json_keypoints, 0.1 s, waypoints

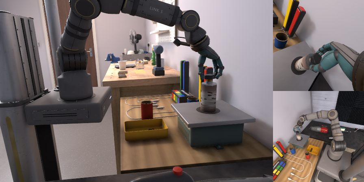R 575 -61 236, -2 -1 -100, 94 34 -2, 45, tips 13 11 104, 17 70 105, 3 69 105. Base. Camera 334 -767 365, -4 97 -24, 100 2 -5
{"arm": {"points": [576.8, -59.9, 355.8, 544.3, -72.7, 236.4, 605.5, -50.3, 235.2], "thumb": [12.9, 11.4, 104.2], "index": [17.5, 69.6, 105.4], "middle": [3.4, 68.8, 105.0]}, "base": [0.0, 0.0, 0.000]}

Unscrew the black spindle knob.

{"arm": {"points": [576.2, -60.4, 356.7, 542.4, -57.3, 236.9, 608.6, -63.1, 236.5], "thumb": [12.8, 10.7, 104.1], "index": [17.2, 69.3, 105.4], "middle": [3.4, 69.1, 105.0]}, "base": [0.5, -0.8, 0.000]}
